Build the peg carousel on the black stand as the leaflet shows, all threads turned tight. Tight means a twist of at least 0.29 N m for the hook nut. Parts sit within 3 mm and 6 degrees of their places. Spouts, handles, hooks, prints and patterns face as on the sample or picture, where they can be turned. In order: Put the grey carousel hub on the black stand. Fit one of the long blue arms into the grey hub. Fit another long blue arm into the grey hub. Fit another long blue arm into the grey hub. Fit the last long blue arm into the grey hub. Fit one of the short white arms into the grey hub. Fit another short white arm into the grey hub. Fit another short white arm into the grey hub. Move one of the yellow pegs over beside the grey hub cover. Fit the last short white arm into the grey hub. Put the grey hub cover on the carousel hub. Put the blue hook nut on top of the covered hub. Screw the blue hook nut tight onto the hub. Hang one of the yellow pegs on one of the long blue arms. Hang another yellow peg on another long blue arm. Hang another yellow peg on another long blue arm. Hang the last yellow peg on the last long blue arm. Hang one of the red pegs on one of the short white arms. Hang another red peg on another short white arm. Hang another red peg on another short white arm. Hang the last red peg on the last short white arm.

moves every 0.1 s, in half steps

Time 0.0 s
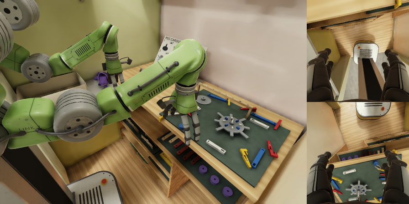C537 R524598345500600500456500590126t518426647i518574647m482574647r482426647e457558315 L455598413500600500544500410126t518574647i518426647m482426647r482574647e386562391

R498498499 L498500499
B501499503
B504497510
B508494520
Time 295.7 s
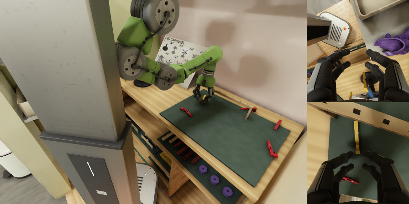C537 R572625427499600500584501446020t518482647i518518646m482518647r482482647e509567384 L421600458505600502474500597039t518527647i518473646m482473647r482527646e402566387

R498504496e497510497 Le500498500
R497504497
R498504499500500500500
hold
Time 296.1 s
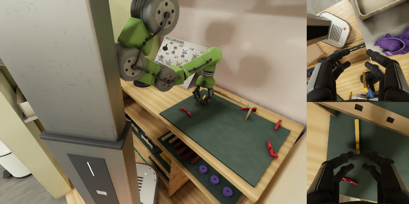C537 R572626427499600500585501447020t518482646i518518646m482518647r482482647e508569384 L421600458505600502474500597039t518527647i518473646m482473647r482527646e402566387

hold
R498498499
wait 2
R500514500500500497500
R500530503500498497500
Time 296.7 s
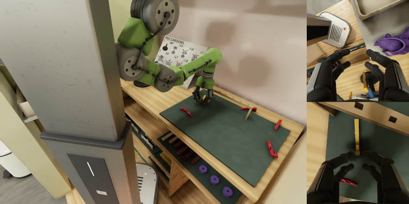C537 R572629427500600500585500447020t518482646i518518646m482518647r482482647e508569384 L421600458505600502474500597039t518527647i518473646m482473647r482527646e402566387

R500530503
R500522500
R500512497
R498506499
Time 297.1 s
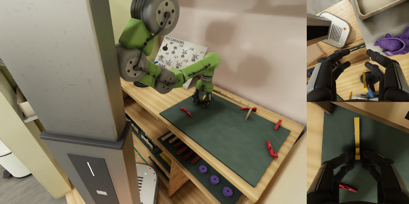C537 R572633427500600500585500448020t518482646i518518646m482518647r482482647e508571384 L421600458505600502474500597039t518527647i518473646m482473647r482527646e402566387

hold
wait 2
Rt500503500i500498500m500497500r500503500
Rt500505500i500495500m500495500r500505500
Rr500505500
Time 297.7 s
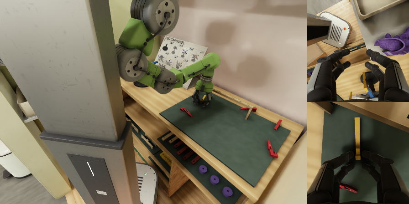C537 R572633428500600500585500448016t518485647i518517646m482516647r482484647e508571384 L421600458505600502474500597039t518527647i518473646m482473647r482527646e402566387

Rt500505500i500495500m500495500r500506500
Rt500505500i500495500m500495500r500506500
Rt500505500i500495500m500495500r500506500
Rt500499500i500500499m500495500r500506500
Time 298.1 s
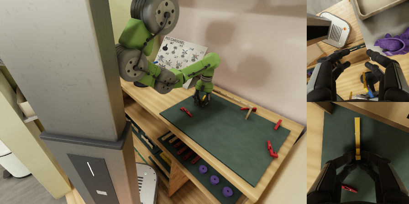C537 R572633428500600500585500448008t518489647i518513647m482511647r482490647e508571384 L421600458505600502474500597039t518527647i518473646m482473647r482527646e402566387

Rm500495500r500506500
Ri500500499m500495500
Rt500506498i500495499m500497498r500503498
Rt500506499i500494499
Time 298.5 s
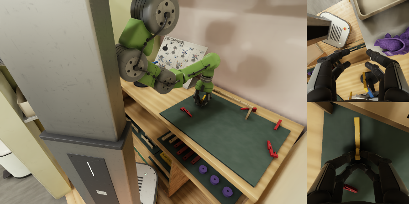C537 R572633427500600500585500448010t518488647i518513646m482507647r482494647e508571384 L421600458505600502474500597039t518527647i518473646m482473647r482527646e402566387

hold
Rt500503499
hold
hold
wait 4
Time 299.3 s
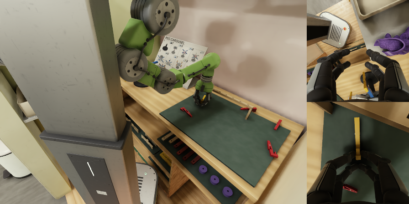C537 R572633427500600500585500448008t518489647i518513647m482507646r482494646e508571384 L421600458505600502474500597039t518527647i518473646m482473647r482527646e402566387

R494488495
R486478489
R483472483
R481470482
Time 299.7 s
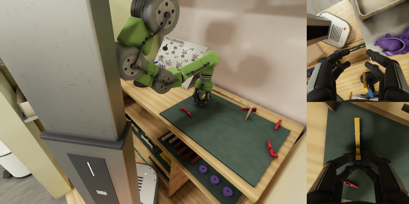C537 R570629426500600500585500448008t518489647i518513647m482507646r482494646e506570382 L421600458505600502474500597039t518527647i518473646m482473647r482527646e402566387

R485486480500506500500
R500498500500500500500
hold
hold
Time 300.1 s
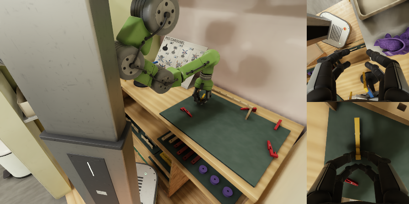C537 R570628425501600500585500448008t518489647i518513647m482507646r482494646e506570382 L421600458505600502474500597039t518527647i518473646m482473647r482527646e402566387

hold
hold
R506498492
R516498487
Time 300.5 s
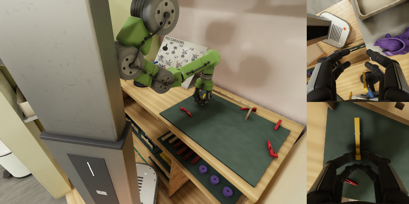C537 R571628424501600500585500448008t518489647i518513647m482507646r482494646e506570382 L421600458505600502474500597039t518527647i518473646m482473647r482527646e402566387

R526500477500508500500
R532500470500516500500
R536496462500528500500
R535492457500540500500
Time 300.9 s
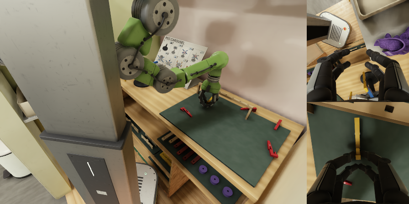C537 R578628418500600501575500434008t518489647i518513647m482507646r482494646e509570383 L421600458505600502474500597039t518527647i518473646m482473647r482527646e402566387

R531486458500538500500
R526480462500528500500
R520474470498514499500
R515474479
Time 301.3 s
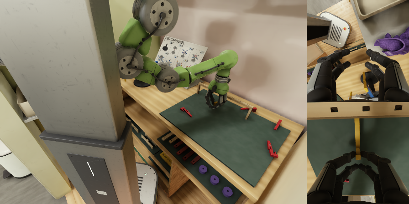C537 R584624410500600500563500422008t518489647i518513647m482507646r482494646e511569383 L421600457505600502474500597039t518527647i518473646m482473647r482527646e402566387

R510478488
R508480494
R510474503e516498505
R514466511e524494509
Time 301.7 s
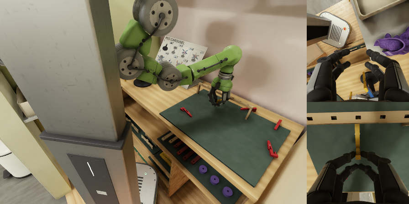C537 R586619410501600500563500422008t518489647i518513647m482507646r482494646e514567384 L421600457505600502474500597039t518527647i518473646m482473647r482527646e402566387

R515458513e524488509
R512456510e524486509
R514456511e525488510
R519460515e531484513
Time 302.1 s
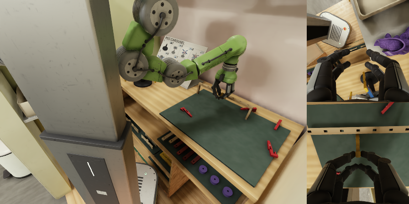C537 R590609413501600500563500422008t518489647i518513647m482507646r482494646e519565386 L421600458505600502474500597039t518527647i518473646m482473647r482527646e402566387

R525466520e534484515
R529472524e537484518
R529480524500502500500e537486518
R529488524e533486517
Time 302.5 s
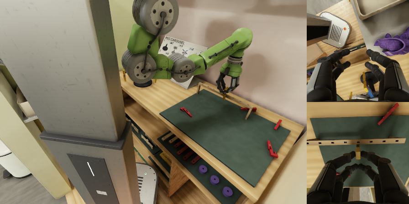C537 R596604418500600500563500422008t518489647i518513647m482507646r482494646e526561389 L421600458505600502474500597039t518527647i518473646m482473647r482527646e402566387

R522494518e524490512
R514496511e515496507
Re507498504
R500498500
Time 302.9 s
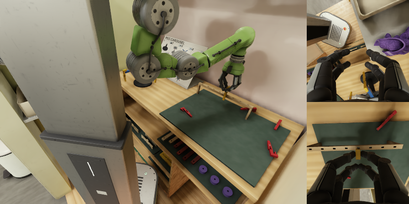C537 R599604420500600500563500422008t518489647i518513647m482507646r482494646e530559391 L421600458505600502474500597039t518527647i518473646m482473647r482527646e402566387

hold
hold
R485498487
R470492480
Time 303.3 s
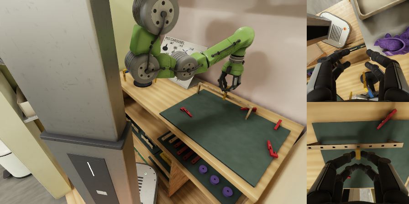C537 R597604419500600500563500422008t518489647i518513647m482507646r482494646e529560391 L421600458505600502474500597039t518527647i518473646m482473647r482527646e402566387

R466476488
R471458504500506500500e487490500
R478446534500524503500
R482440563500544503500
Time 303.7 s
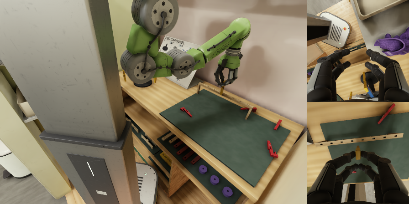C537 R592594423500600500552500415008t518489647i518513647m482507646r482494646e526557391 L421600457505600502474500597039t518527647i518473646m482473647r482527646e402566387

R472452585499564502500
R456472598499582502500
R441490604502590501500
R430500605502592501500
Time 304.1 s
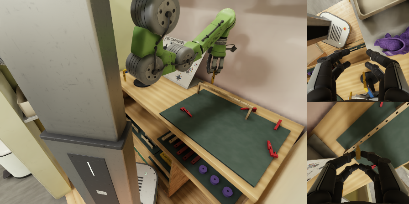C537 R582590445499600500494500400008t518489647i518513647m482507646r482494646e527554399 L421600458505600502474500597039t518527647i518473646m482473647r482527646e402566387

R424500603502594501500
R421498600502594501500
R422496599502594501500
R422496599503594503500
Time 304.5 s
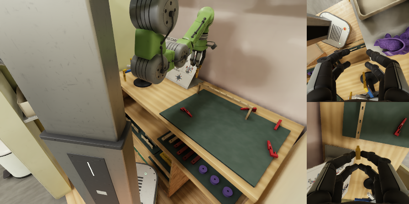C537 R565589468499600500430499429008t518489647i518513647m482507646r482494646e524554408 L421600458505600502474500597039t518527647i518473646m482473647r482527646e402566387

R422496599503594503500e488498552
R420494598503594503500e486492555
R420492598503594500500e482488557
R420494598503594500500e479484560
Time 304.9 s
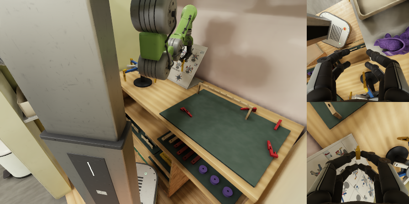C537 R547589490500600502400500491008t518489647i518513647m482507646r482494646e520553420 L421600458505600502474500597039t518527647i518473646m482473647r482527646e402566387

R420496598504594501500e476482561
R417496598504594501500
R417500595504590501500
R420506592506584499500
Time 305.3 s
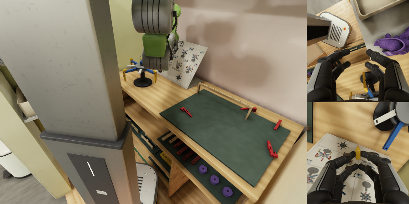C537 R529589511501600503417500556008t518489647i518513647m482507646r482494646e515550436 L421600458505600502474500597039t518527647i518473646m482473647r482527646e402566387

R427516577504566498500
R437524555503546500500
R456528529504524501500
R474526510504508501500
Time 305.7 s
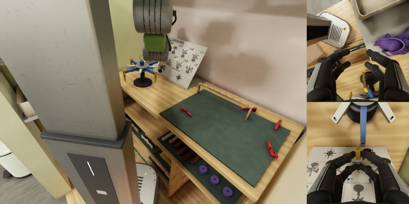C537 R517594522503600503437500578008t518489647i518513647m482507646r482494646e508552446 L421600458505600501474500597039t518527647i518473646m482473647r482527646e402566386

R486522499
R493516496
hold
hold
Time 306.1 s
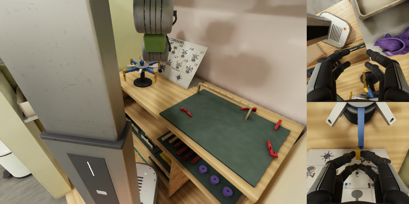C537 R515597522503600504437499578008t518489647i518513647m482507646r482494646e507555446 L421600458505600502474500597039t518527647i518473646m482473647r482527646e402566386

hold
hold
hold
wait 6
R501498496
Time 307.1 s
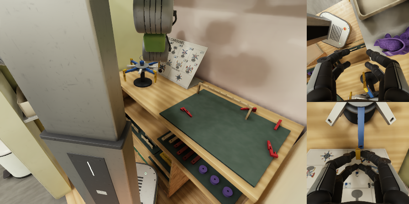C537 R515597522502600504437499578008t518489647i518513647m482507646r482494646e507555446 L421600458505600502474500597039t518527647i518473646m482473647r482527646e402566386

hold
hold
hold
R493500499501502496500
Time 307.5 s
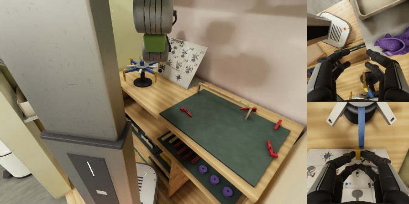C537 R515597522503600504438499578008t518489647i518513647m482507646r482494646e507555445 L421600458505600502474500597039t518527647i518473646m482473647r482527646e402566386

R486502501504504493500
R486502501504502493500
R492502501502500494500
R497502500
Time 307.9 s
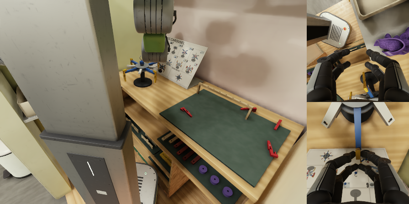C537 R513598523508600506439500579008t518489647i518513647m482507646r482494646e505556445 L421600458505600502474500597039t518527647i518473646m482473647r482527646e402566386

R500502497
R500504497
R500506497
R500508497
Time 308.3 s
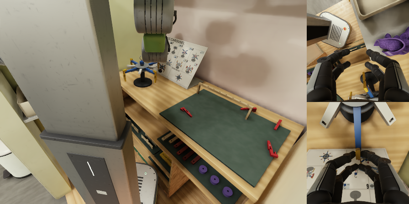C537 R513599523508600506439500579008t518489647i518513647m482507646r482494646e505557445 L421600458505600502474500597039t518527647i518473646m482473647r482527646e402566386

R500510497
R500512497
R500510497
hold
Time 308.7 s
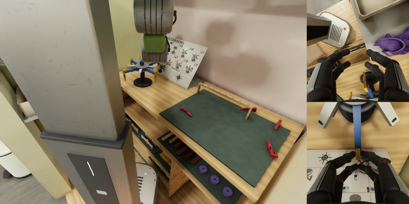C537 R513602523508600506439500579008t518489647i518513647m482507646r482494646e505558445 L421600458505600502474500597039t518527647i518473646m482473647r482527646e402566386

hold
hold
R500500497t500502500i500497499m500499500r500501500
Rt500499500i500499500m500499500r500501500
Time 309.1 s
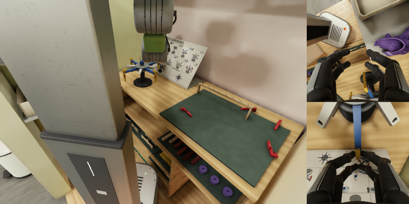C537 R513602523508600506439500579008t518489647i518513647m482508646r482494646e505558444 L421600458505600502474500597039t518527647i518473646m482473647r482527646e402566386

Ri500501500m500501500r500499500
R501500498t500498500i500502500m500502500r500498500
Rt500498500i500503500m500503500r500497500
R500496497t500497500i500504500m500503500r500497500
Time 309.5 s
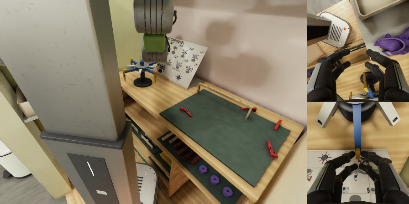C537 R513602523508600506439500579013t518486647i518515647m482510646r482492646e505558445 L421600458505600502474500597039t518527647i518473646m482473647r482527646e402566386

R501478496t500493499i500508500m500510500r500489500
R508458491t500493499m500510500r500488500
R524448473i500504499m500509500
R545450454500494500500
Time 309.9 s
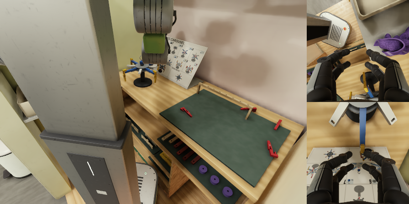C537 R517594519508600506438500579026t518479646i518521647m482519646r482481646e506556443 L421600458505600501474500597039t518527647i518473646m482473647r482527646e402566386

R568464432500482500500
R588476414499468502500
R597488406497454500500
R601496405497444500500
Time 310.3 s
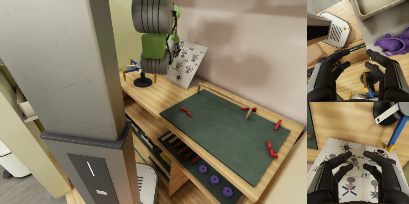C537 R536589501505600508419499559026t518479646i518521646m482521646r482479646e513558430 L421600458505600501474500597039t518527647i518473646m482473647r482527646e402566386

R601502405497438500500
R601504405498436499500
R601506405498436499500
R603506406498436499500
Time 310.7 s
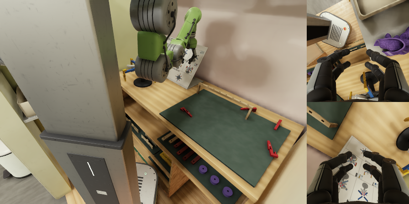C537 R558590481501600510401499515026t518479646i518521646m482521646r482479646e521557415 L421600458505600501474500597039t518527647i518473646m482473647r482527646e402566387

R603506409497436497500
R603508411497436497500
R606508414498436499500
R606508414498438499500
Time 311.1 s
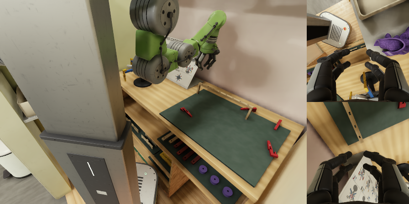C537 R581592462497600509406500467026t518479646i518521646m482521646r482479646e528553407 L421600458505600502474500597039t518527647i518473646m482473647r482527646e402566387

R605508416498438499500
R605508416498436499500
R604508417500436497500
R604508417498436496500
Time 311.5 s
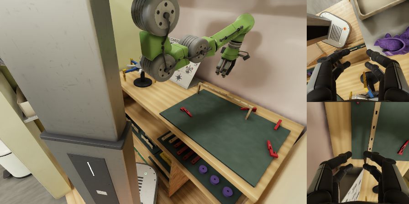C537 R604595444493600506432499427026t518479646i518521646m482521646r482479646e541547403 L421600458505600502474500597039t518527647i518473646m482473647r482527646e402566387

R605510416498436496500e570478487
R605510416500438497500
R604514417500440497500
R603518419501442496500
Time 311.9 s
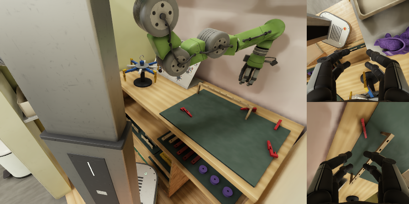C537 R627598426491600502471499404026t518479646i518521646m482521646r482479646e558540400 L421600458505600502474500597039t518527647i518473646m482473647r482527646e402566387

R589528428501454496500
R574536441501470496500
R547538461500484497500
R524534481
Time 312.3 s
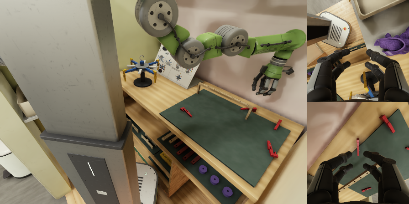C537 R641606414491600501491500400026t518479646i518521646m482521646r482479646e571537396 L421600457505600502474500597039t518527647i518473646m482473647r482527646e402566387

R509528495
R503518497
R500508497500500497500
R498502499
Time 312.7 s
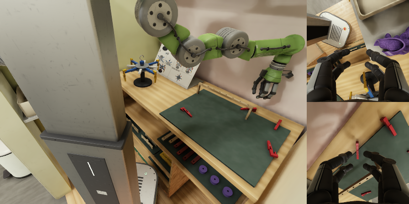C537 R643610414492600500491500400026t518479646i518521646m482521646r482479646e573539396 L421600458505600502474500597039t518527647i518473646m482473647r482527646e402566387

hold
hold
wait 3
R496496499
Re493546499
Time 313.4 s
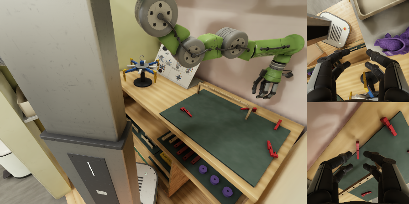C537 R643610414493600500491500400026t518479646i518521646m482521646r482479646e572539396 L421600458505600502474500597039t518527647i518473646m482473647r482527646e402566387

R496498499
hold
hold
R496512499t500502500i500498500m500498500r500502500
R496528499501500498500r500503500
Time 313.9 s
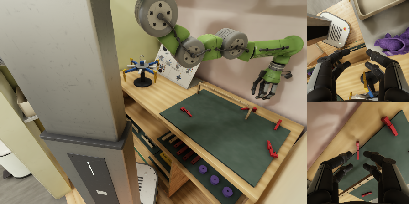C537 R642612414493600501491500400025t518480646i518521646m482520646r482480646e572540396 L421600458505600502474500597039t518527647i518473646m482473647r482527646e402566387

R496544499m500497499r500503499
R496554499t501500500i500501500m500501500r500501500
R497560500t500502499i500498499m500498499r500503499
R498562499t500501500i500499501m500500501r500500501
